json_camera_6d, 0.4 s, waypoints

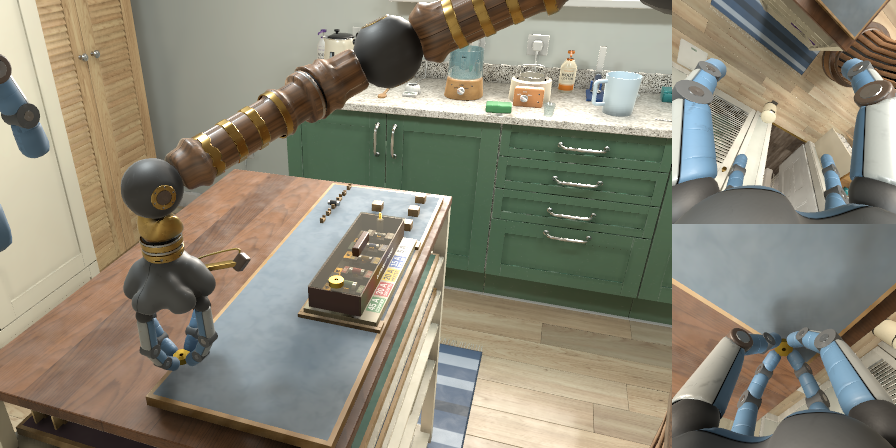R -244 201 941, 2 89 46, -46 42 -78, 21, tips 0 -19 179, 20 0 179, 0 21 179, -21 0 178. L -295 -23 386, 2 89 46, 49 -41 77, 195, tips 0 110 179, 110 0 179, 0 -110 179, -110 0 179. Base. Camera 664, -2 -89 -46
{"right": {"position": [-0.244, 0.201, 0.941], "rotation": [0.890, 0.196, -0.412, -0.456, 0.421, -0.784], "gripper": 0.021, "thumb": [0.000, -0.019, 0.179], "index": [0.020, 0.000, 0.179], "middle": [0.000, 0.021, 0.179], "ring": [-0.021, 0.000, 0.178]}, "left": {"position": [-0.295, -0.023, 0.386], "rotation": [-0.874, -0.210, 0.438, 0.485, -0.414, 0.770], "gripper": 0.195, "thumb": [0.000, 0.110, 0.179], "index": [0.110, 0.000, 0.179], "middle": [0.000, -0.110, 0.179], "ring": [-0.110, 0.000, 0.179]}, "base": [0.000, 0.000, 0.000]}

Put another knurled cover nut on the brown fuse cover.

{"right": {"position": [-0.208, 0.124, 0.950], "rotation": [0.984, 0.071, -0.166, -0.180, 0.462, -0.869], "gripper": 0.005, "thumb": [0.000, -0.013, 0.176], "index": [0.013, 0.000, 0.175], "middle": [0.001, 0.011, 0.174], "ring": [-0.015, 0.000, 0.175]}, "left": {"position": [-0.294, -0.023, 0.386], "rotation": [-0.874, -0.211, 0.437, 0.485, -0.413, 0.771], "gripper": 0.195, "thumb": [0.000, 0.110, 0.179], "index": [0.110, 0.000, 0.179], "middle": [0.000, -0.110, 0.179], "ring": [-0.110, 0.000, 0.179]}, "base": [0.000, 0.000, 0.000]}
